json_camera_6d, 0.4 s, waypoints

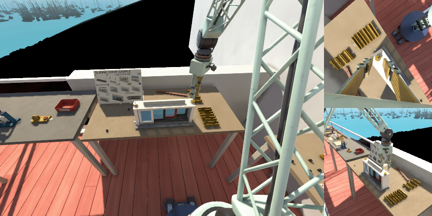R 224 -101 849, 0 72 69, -63 54 -56, 41. Base. Camera 783, 0 -72 -69
{"arm": {"position": [0.224, -0.101, 0.849], "rotation": [0.778, 0.434, -0.454, -0.628, 0.540, -0.560], "gripper": 0.041}, "base": [0.000, 0.000, 0.000]}

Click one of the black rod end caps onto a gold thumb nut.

{"arm": {"position": [0.224, -0.106, 0.845], "rotation": [0.777, 0.434, -0.456, -0.629, 0.537, -0.561], "gripper": 0.041}, "base": [0.000, 0.000, 0.000]}
